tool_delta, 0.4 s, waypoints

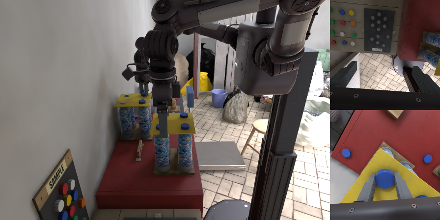R -140 463 1207, 0 100 0, 65 0 -76, 36. L -13 293 536, 0 100 0, 3 0 100, 110. Base. Camera 1602, -2 43 90, 100 4 0

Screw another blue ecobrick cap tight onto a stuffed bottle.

R500500509500500578486 L502501501500500500500 B500500500
